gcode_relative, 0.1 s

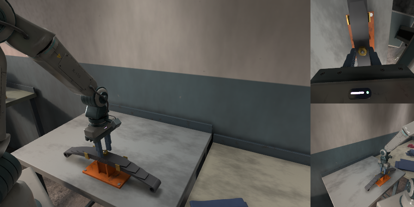R 387 29 109, 1 -1 -100, -95 -30 0, 35. Base. Camera 111 -562 575, 62 67 -41, 72 -69 -3

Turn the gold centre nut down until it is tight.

G91 G1 X0.3 Y0.5 Z0.0 A0.3 B-0.1 C12.0 S34.7
